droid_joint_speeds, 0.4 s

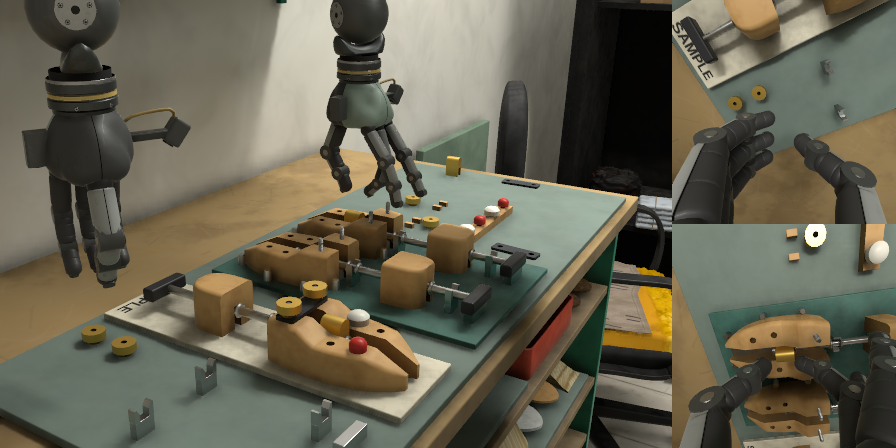R joints 99 17 -114 82 -71 11 -22, 581 -95 1005, -1 -1 -100, -100 5 1, 23, tips 0 -22 145, 23 88 141, 0 19 146, -23 77 145. L joints 105 44 -118 81 -74 13 98, 596 351 1038, 0 0 -100, -88 47 0, 20, tips 0 19 145, 23 -18 147, 0 -18 147, -23 -18 147. Torso joints 846. Base. Camera 52 790 1320, 51 -79 -34, -84 -54 1

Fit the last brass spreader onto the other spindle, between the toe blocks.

[0.18, 0.46, -0.13, 0.16, -0.01, 0.06, -0.37, 0.76, 0.000, 0.000, 0.000, 0.000, 0.031, -0.027, 0.000, 0.004, -0.001, 0.000, 0.047, -0.029, 0.00, 0.00, 0.00, -0.01, 0.00, 0.00, -0.01, 0.85, 0.000, 0.000, 0.000, 0.000, 0.000, 0.000, 0.000, 0.000, 0.000, 0.000, 0.000, 0.000, 0.001, 0.000, 0.000, 0.000]
